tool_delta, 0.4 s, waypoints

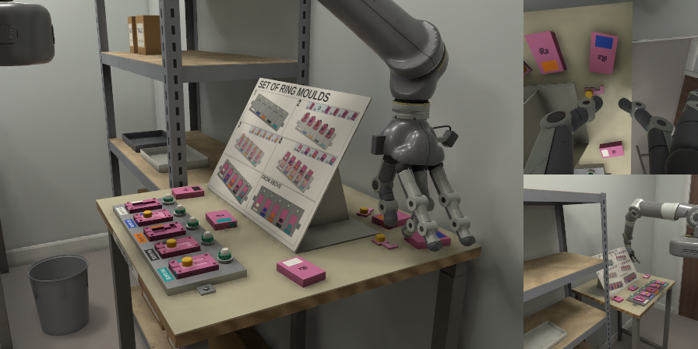R 238 313 781, -1 100 -2, 34 -1 -94, 27, tips 0 -26 176, 30 125 157, 0 24 178, -30 125 157. Base. Camera 376, 0 28 96, 100 0 0

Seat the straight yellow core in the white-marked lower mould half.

R540370487499504444499t500500500i500500500m500500500r500499500 B500500500
